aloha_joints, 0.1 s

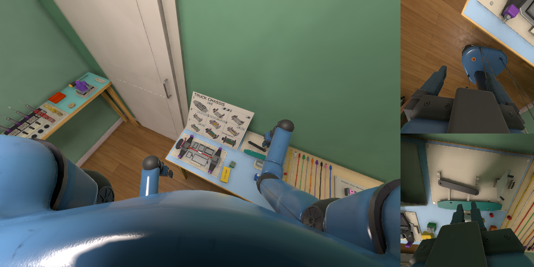R joints 21 17 81 1 -98 -19, 509 -381 930, 0 1 -100, -4 -100 -1, 19. L joints 11 -29 122 0 -93 -11, 255 250 904, 0 0 -100, 0 -100 0, 94. Torso joints 818. Base. Camera 96 7 1727, 49 5 -87, 11 -99 0
[0.195, -0.499, 2.127, 0.001, -1.627, -0.194, 1.00, 0.372, 0.293, 1.418, 0.010, -1.712, -0.328, 0.20, 0.818, 0.000, 0.000, 0.000]

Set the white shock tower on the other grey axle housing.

[0.194, -0.499, 2.127, 0.000, -1.627, -0.194, 1.00, 0.473, 0.390, 1.274, 0.002, -1.660, -0.256, 0.20, 0.818, 0.000, 0.000, 0.000]
